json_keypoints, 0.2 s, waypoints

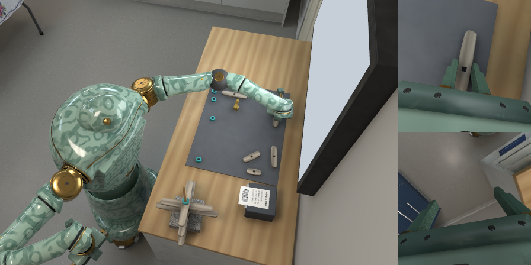R 338 -366 121, 0 0 -100, 9 100 0, 110. L 640 563 23, -14 51 -85, 97 24 -2, 27. Base. Camera 770 -401 1239, -28 47 -84, 87 49 -1
{"right": {"points": [338.1, -366.5, 241.0, 332.2, -431.2, 121.0, 343.9, -301.7, 121.0]}, "left": {"points": [657.4, 502.5, 125.6, 663.0, 568.8, 23.1, 617.9, 557.5, 23.8]}, "base": [0.0, 0.0, 0.000]}

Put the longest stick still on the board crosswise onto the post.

{"right": {"points": [338.1, -366.6, 241.0, 332.2, -431.4, 121.0, 343.9, -301.9, 121.0]}, "left": {"points": [658.7, 497.3, 146.4, 651.6, 560.3, 44.1, 632.0, 555.4, 44.4]}}
